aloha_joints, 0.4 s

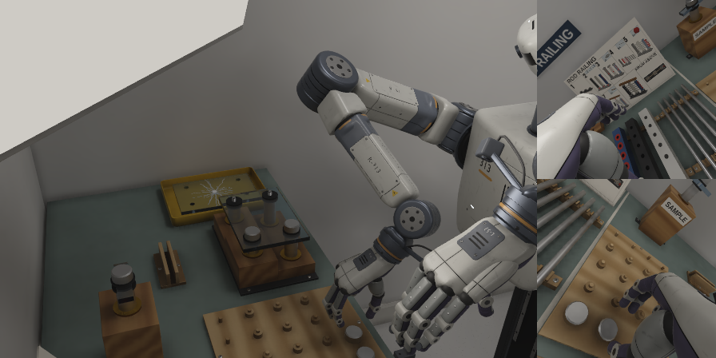R joints 114 7 -116 124 65 -78 127, 417 22 864, 0 -1 -100, 100 -8 0, 45, tips 15 16 124, 24 77 125, 6 77 125, -10 40 66, -21 39 60. L joints 107 68 -63 116 87 -101 46, 460 305 1135, 0 0 -100, -100 0 0, 96, tips 15 12 123, 21 -106 124, 4 -106 125, -13 -107 122, -28 -104 102. Torso joints 593. Base. Camera 798 692 1596, -26 -83 -50, -96 30 0
[1.859, 1.187, -1.091, 2.029, 1.517, -1.759, 0.805, 1.00, 0.015, 0.012, 0.123, 0.021, -0.106, 0.124, 0.004, -0.106, 0.125, -0.013, -0.107, 0.122, -0.028, -0.104, 0.102, 1.994, 0.121, -2.028, 2.171, 1.134, -1.361, 2.219, 0.47, 0.015, 0.016, 0.124, 0.024, 0.077, 0.125, 0.006, 0.077, 0.125, -0.010, 0.040, 0.066, -0.021, 0.039, 0.060, 0.593, 0.000, 0.000, 0.000]

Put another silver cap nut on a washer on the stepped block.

[1.859, 1.188, -1.091, 2.030, 1.517, -1.759, 0.805, 1.00, 0.015, 0.012, 0.123, 0.021, -0.106, 0.124, 0.004, -0.106, 0.125, -0.013, -0.107, 0.122, -0.028, -0.104, 0.102, 1.923, 0.150, -2.039, 2.186, 1.017, -1.341, 2.155, 0.48, 0.015, 0.016, 0.124, 0.024, 0.077, 0.125, 0.006, 0.077, 0.125, -0.010, 0.040, 0.066, -0.021, 0.039, 0.060, 0.593, 0.000, 0.000, 0.000]
